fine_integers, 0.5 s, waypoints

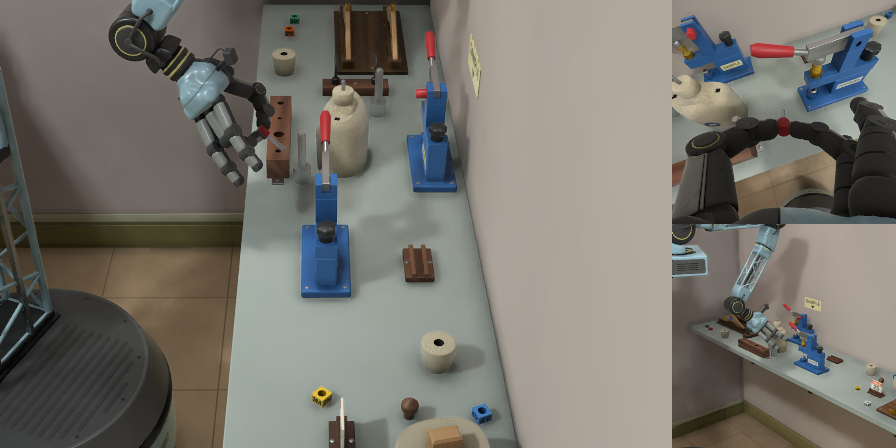R 525 156 163, 75 14 -64, 5 -99 -16, 11, tips 0 -18 157, 30 95 176, 0 16 159, -30 95 176. Base. Camera 1201 -1219 1136, -29 74 -61, 93 37 1
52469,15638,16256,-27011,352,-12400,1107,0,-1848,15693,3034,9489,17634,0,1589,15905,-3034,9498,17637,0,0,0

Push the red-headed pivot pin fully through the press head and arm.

56293,6503,17043,-23724,-2100,-16855,0,0,-61,14663,3034,9574,17618,0,-1254,14061,-3034,9468,17650,-20,0,0
